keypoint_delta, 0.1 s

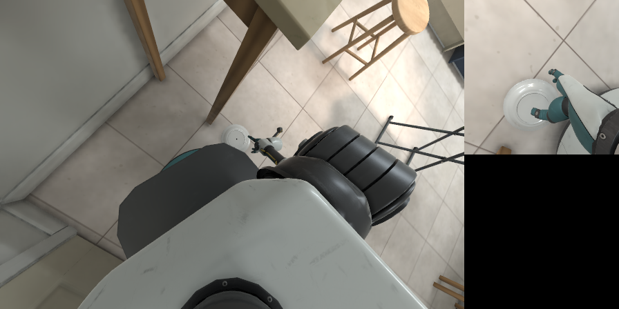R 374 908 113, -55 72 43, 57 69 -44, 95, tips 20 28 125, 26 140 100, -4 137 113, -17 142 101, -34 117 93. Base. Head -35 65. Camera 1015, 27 96 2, 96 -27 0

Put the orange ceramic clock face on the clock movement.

R499507502t500500500i500500500m500500500r500500500l499501498 B500500500 E501500
